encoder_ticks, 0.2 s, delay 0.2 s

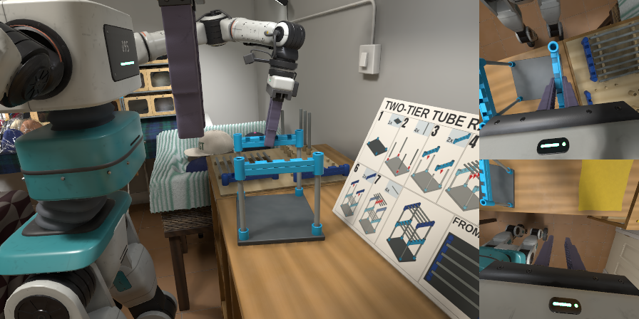R joints 143 80 -107 121 -63 115 -135, 299 -365 337, 0 0 -100, 1 -100 0, 30. L joints 102 27 -104 88 -68 89 56, 444 122 174, -21 1 -98, 3 100 0, 17. Torso joints 383. Base. Camera 333 -706 406, 4 95 -32, 100 -6 -6
3672,2959,827,3423,1327,3353,513,30,3214,2355,860,3050,1272,3059,2686,17,383,0,0,2048

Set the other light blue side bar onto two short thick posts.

3673,2959,828,3423,1329,3355,513,30,3214,2358,858,3055,1270,3055,2692,32,383,0,0,2048
